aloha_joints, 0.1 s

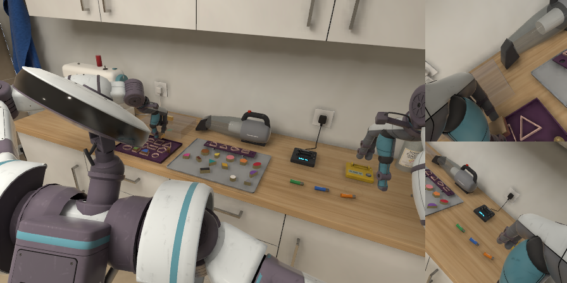R joints -29 68 113 117 99 -98 6, 384 -633 234, 0 0 -100, 100 0 0, 119, tips 21 -14 152, 30 130 154, 6 130 155. L joints 145 46 -102 110 73 -63 55, 783 105 60, 0 -1 -100, -97 26 0, 12, tips 21 -36 153, 23 -83 154, 9 -56 79. Torso joints 279. Base. Camera -274 -297 623, 87 13 -48, 16 -99 3
[2.532, 0.803, -1.779, 1.919, 1.279, -1.101, 0.963, 0.10, 0.021, -0.036, 0.153, 0.023, -0.083, 0.154, 0.009, -0.056, 0.079, -0.507, 1.192, 1.973, 2.035, 1.734, -1.715, 0.113, 1.00, 0.021, -0.014, 0.152, 0.030, 0.130, 0.154, 0.006, 0.130, 0.155, 0.279, 0.000, 0.000, 0.000]

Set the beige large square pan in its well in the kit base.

[2.523, 0.808, -1.791, 1.923, 1.261, -1.093, 0.967, 0.00, 0.023, -0.053, 0.148, 0.025, -0.066, 0.150, 0.009, -0.056, 0.079, -0.507, 1.192, 1.973, 2.035, 1.733, -1.716, 0.113, 1.00, 0.021, -0.014, 0.152, 0.030, 0.130, 0.154, 0.006, 0.130, 0.155, 0.278, 0.000, 0.000, 0.000]
